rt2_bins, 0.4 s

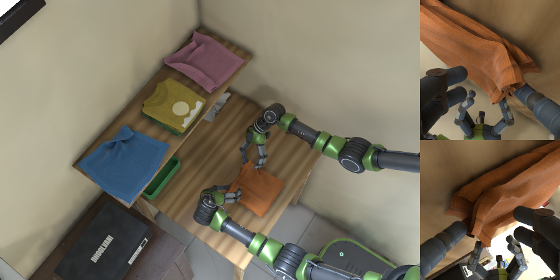R 686 -68 855, -32 70 -64, -90 0 44, 46, tips 0 -32 145, 12 31 146, -12 31 146. L 684 75 855, -28 -76 -59, 90 1 -44, 45, tips 0 32 145, 12 -31 146, -12 -31 146. Base. Camera 368 557 2493, 29 -34 -90, -81 -58 -4

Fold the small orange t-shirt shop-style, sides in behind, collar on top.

0 133 117 150 128 128 128 162 128 128 128 128 128 128 128 128 128 133 148 146 128 128 128 164 128 128 128 128 128 128 128 128 128 128 128 128
